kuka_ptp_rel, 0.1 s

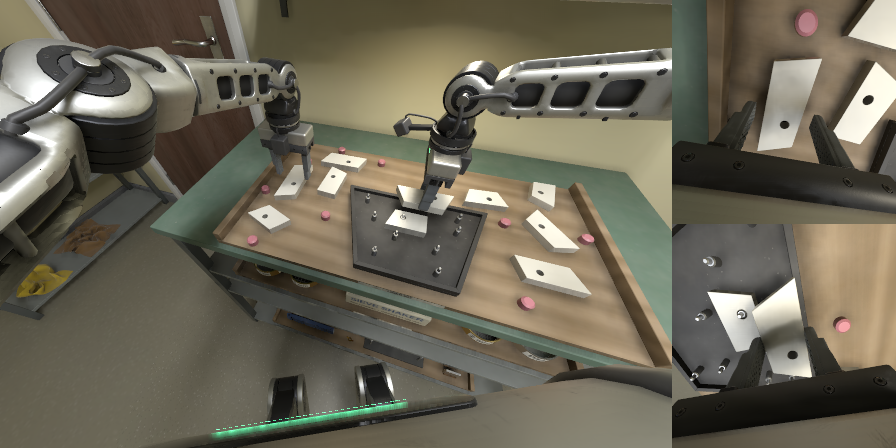R joints 107 52 -115 104 -83 76 -16, 442 -245 876, 0 0 -100, 91 -42 0, 48. L joints 96 -5 -126 34 -56 76 9, 592 42 853, 0 0 -100, -40 -92 0, 66. Torso joints 348. Base. Head -7 51. Camera 116 -9 1215, 62 -8 -78, -12 -99 0

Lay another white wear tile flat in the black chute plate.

R: PTP_REL {A1 -0.76, A2 -0.16, A3 -0.20, A4 -0.12, A5 -0.58, A6 -0.70, A7 0.15}
R: GRIP(38.4)
L: PTP_REL {A1 -0.33, A2 0.04, A3 -0.07, A4 0.13, A5 -0.15, A6 -0.38, A7 0.10}
